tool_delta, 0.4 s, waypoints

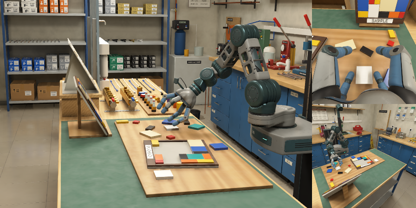R 61 481 1953, -73 66 -18, 28 53 80, 94, tips 0 -57 157, 57 0 157, 0 56 157, -57 0 158. Base. Camera 563, 0 22 98, 100 -1 0

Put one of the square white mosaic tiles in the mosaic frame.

R487513516500499501501t500500500i500500500m500500500r500500500 B500500500
